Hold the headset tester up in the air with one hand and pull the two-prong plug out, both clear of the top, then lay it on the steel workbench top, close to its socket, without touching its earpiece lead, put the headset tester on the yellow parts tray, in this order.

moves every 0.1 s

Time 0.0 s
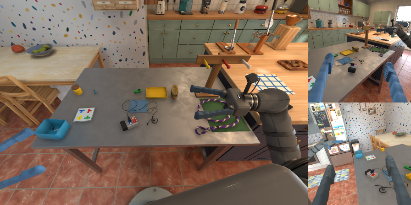C547 R535580326401507510510503599124e615624253 L413588285575507566565511425124e394613170

R500500500500500500460 L500500500500500500460
R497499504500501499460 L503502503499500501460
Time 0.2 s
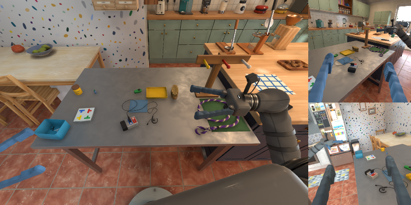C547 R535580326401507510510503599124e615624253 L413588285575507566565511425124e394613170

R492499511499503497460 L506505509498501503460
R483497522498505495500 L513511518495502505500
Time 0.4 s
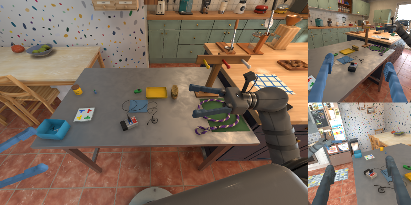C547 R533579328401509512512503599121e615623255 L414589287575509565565511424120e393613171

R475496533496507492500 L518517527493503508500
R466494541496510490460 L523522534491503510460
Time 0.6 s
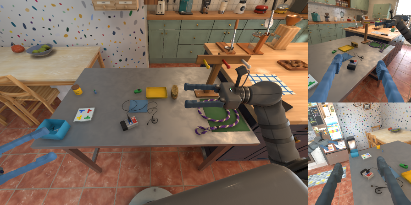C547 R528579334402514515516505599084e617621261 L418592292576516563562510422084e388612174

R460493544496511489460e503481559 L526525540489503512500
R454492542496512489460e497479564 L529527542488503513500
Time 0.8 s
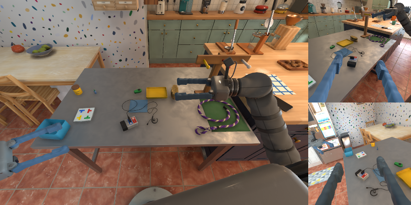C547 R521578342405522521523506597084e618618272 L423597300576526560560509420084e380609180

R450493538495512489460e490477568 L532527543488504513500
R447493530496512490460e483477566 L532526541488504513500
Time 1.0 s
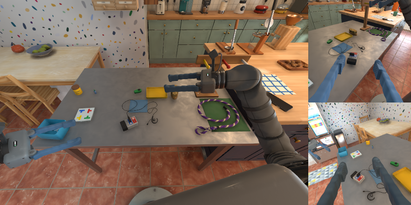C547 R511576349408529526530508595049e616614284 L429602308575536555556508418070e371604190

R446494523496511491467e475479563 L529525539489503513500e467479566
R445495515497510491500e466480560 L526524538489502513500e485498570
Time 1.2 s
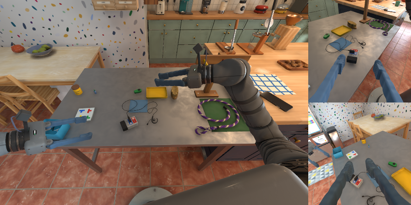C547 R501576353412535531536508593030e612609296 L434607315573546550554506416070e364599202

R442498507496510490500e457481559 L527525539489502513500e499511576
R440502499496511490500 L529526542489503513500e505510581
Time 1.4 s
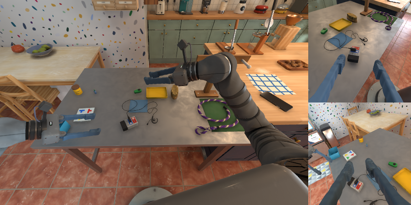C547 R491575354416542535542508590030e605606307 L439611322570555545552504414070e363601215

R439505490496511490500 L530528542489504513500e509505581
R444508482496511490500 L529530537490503511500
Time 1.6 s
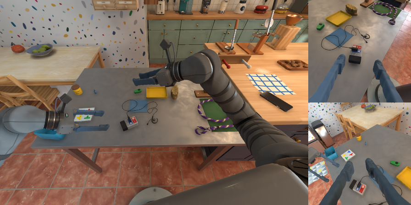C547 R480577352422548540549507587030e595602317 L445616329567563539549502413070e365602230

R453510476496510490500e456464542 L525532528493502508500
R462512472496509491500e473442542 L522533520496501505500
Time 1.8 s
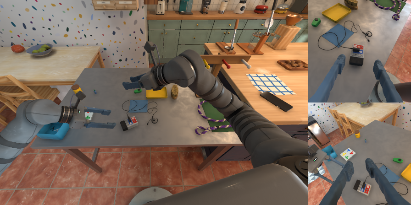C547 R471579347428554543554506584030e586597325 L449622334565568535548500412070e368604240

R472515468496509491500e486418541 L519533515498500503500
R482520462496509491500e487402536 L518534512
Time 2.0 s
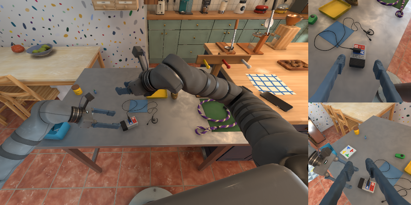C547 R466581341433558546559505580030e582584332 L452628337564569534547500412070e371606244

R491524457495509490500e478399528 L515533509
R498526454495508490500e467408519 L513528507
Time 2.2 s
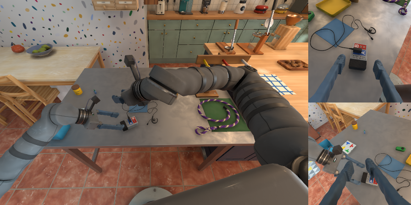C547 R465586333439563548564503577030e579565338 L455634338564569534548500412070e374609245

R502526456495508490500e458425511 L509521505
R504521464496507492500e461448505 L505512503
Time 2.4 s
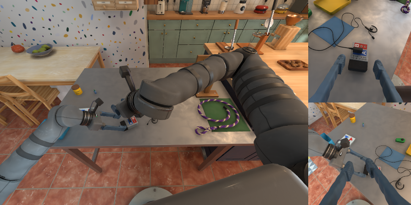C547 R465591325445567550568501573030e572551341 L457638339563569534548500412070e376611246

R504515474497505494500e469469502
R502508486e483485500
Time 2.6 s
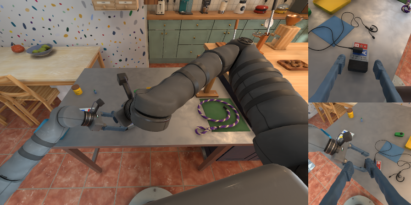C547 R466593321449570550570500571030e565544341 L457639339563569534548500412070e376612246

R501504494
L500500500
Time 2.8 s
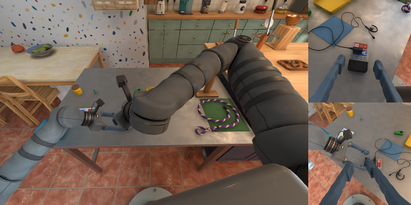C547 R466594321450570550570500571030e563542341 L457639339563569534548500412070e376612246

hold
hold
L504504502500500500495
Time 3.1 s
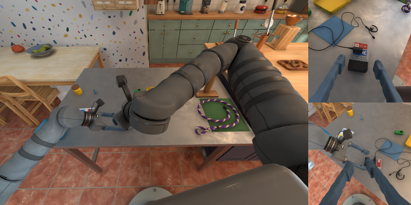C547 R466594320450571550570500571030e563542341 L457639339563569535548500412070e376612246

L508509505
L513514508
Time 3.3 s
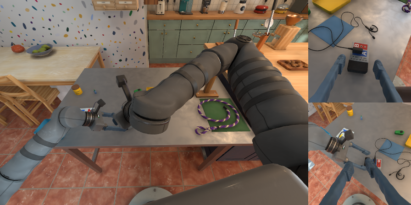C547 R466594320450571550570500571030e563543341 L458640340563569534548500412066e377613246

L515517509
L515516508
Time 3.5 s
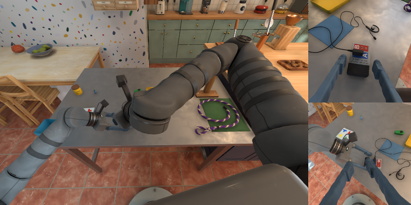C547 R466594320450571550570500571030e563543341 L461643342563569534548500412065e379614248

L512513506
L507508505
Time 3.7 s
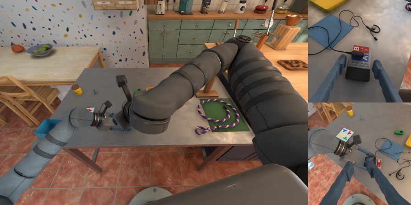C547 R466594320450571550570500571030e563543341 L463646343563569534548500412065e381616249

L504505503
hold
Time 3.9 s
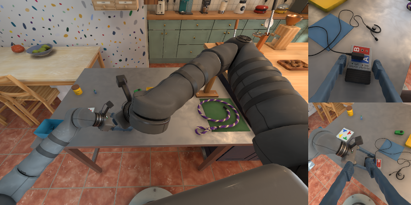C547 R466594320450571550570500571030e563543341 L464647344563569534548500412065e382616250

L501501500
hold
L500500500500501500460
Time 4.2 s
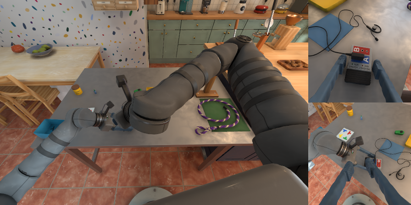C547 R466594320450571550570500571030e563543341 L464647344563569534548500412065e382616250

L500500500500501500460
L500500500500500500460
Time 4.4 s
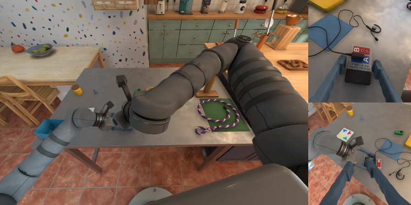C547 R466594320450571550570500571030e563543341 L464647344563569534547500412065e382616250

hold
hold
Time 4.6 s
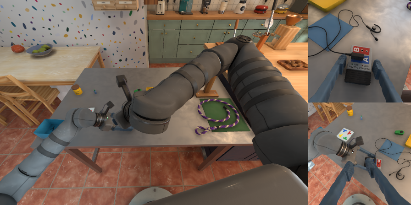C547 R466594320450571550570500571030e563543341 L464647344563569534547500412065e382616250

hold
hold
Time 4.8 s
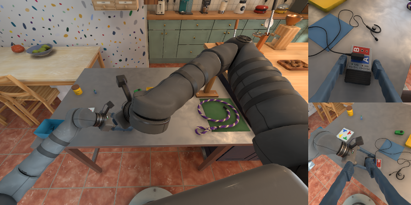C547 R466594320450571550570500571030e563543341 L464647344563569534548500412063e382616250

L500500500500500500460
L500500500500500500490
L500500500500500500490
L500500500500500500490
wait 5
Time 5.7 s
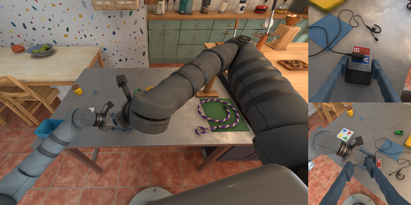C547 R466594320450571550570500571030e563543341 L464647344563569534548500412054e382616250

R498503502e499498500 L500493500
R496507504e498496500 L499484499
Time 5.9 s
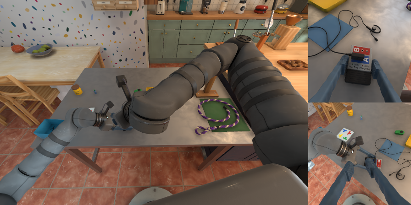C547 R466594321450571550570500571030e563542341 L464646344563569534548500412054e382616250

R493513507e496492499 L496471497501498501500
R491518509e495489499 L492463492501495501500
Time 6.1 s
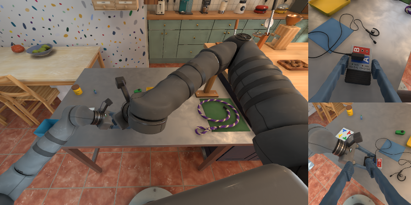C547 R464597322450571550570500571030e563541341 L464640343562570536549501413054e381615250

R488522511e491486498 L485463484502489501500
R486524513e488483498 L478466478502485502500
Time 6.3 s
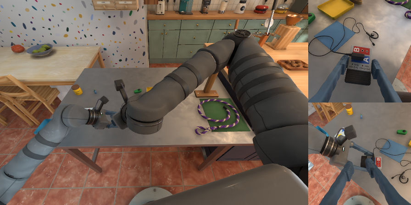C547 R462601324450571550570500571030e561539341 L461633340559570541555502417054e378613249

R487523513e487483497 L476473476503484502500
R489521512e487484497 L478478478503485502500
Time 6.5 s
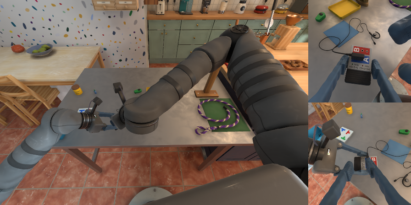C547 R460605327450571550570500571030e559536340 L456629336553570548564505423054e374611243

R492516508e489487497 L483485483502488501500
R494511506e491490498 L488489487501492501500
